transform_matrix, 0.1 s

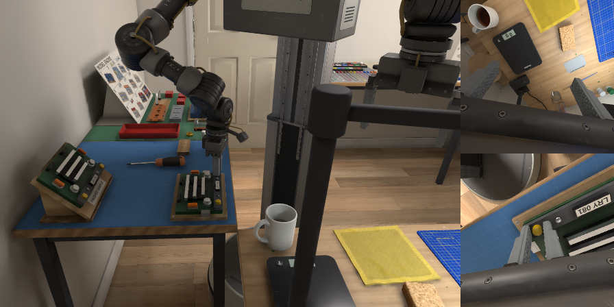R 277 -84 47, 0 0 -100, 91 41 0, 20. L 398 412 363, 0 0 -100, 0 100 0, 110. Camera 998 479 590, -72 -51 -47, -59 81 2
right matrix: -0.410 0.912 0.001 0.277 0.912 0.410 0.001 -0.084 0.001 0.001 -1.000 0.047; gripper: 0.020
left matrix: -1.000 0.000 0.000 0.398 0.000 1.000 0.000 0.412 0.000 0.000 -1.000 0.363; gripper: 0.110

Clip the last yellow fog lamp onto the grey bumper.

right matrix: -0.411 0.912 0.000 0.278 0.912 0.411 0.001 -0.084 0.001 0.000 -1.000 0.070
left matrix: -1.000 -0.001 0.000 0.398 -0.001 1.000 0.000 0.412 0.000 0.000 -1.000 0.363
